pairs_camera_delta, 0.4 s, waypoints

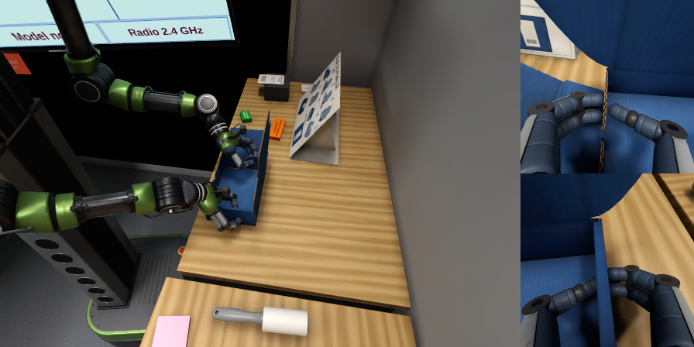R -63 140 866, 68 61 41, -19 68 -71, 4, tips 0 -14 128, 12 7 130, -12 7 130. L -19 -40 997, 73 54 42, -16 73 -66, 6, tips 0 10 127, 12 -13 131, -12 -13 131. Base. Camera 750, 0 -68 -73

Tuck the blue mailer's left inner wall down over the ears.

R: position x=+1 y=+3 z=+3 rotation rx=-0.6 ry=+0.9 rz=-0.6 grip=-4 thumb thumb_x=+0 thumb_y=+6 thumb_z=-3 index index_x=+0 index_y=-7 index_z=-3 middle middle_x=+0 middle_y=-7 middle_z=-3 | L: position x=-20 y=-41 z=-30 rotation rx=+1.7 ry=-14.2 rz=+12.7 grip=+39 thumb thumb_x=+0 thumb_y=+22 thumb_z=+2 index index_x=+0 index_y=-18 index_z=+0 middle middle_x=+0 middle_y=-18 middle_z=+0 | base forward=+0 left=+0 turn_left=+0.0
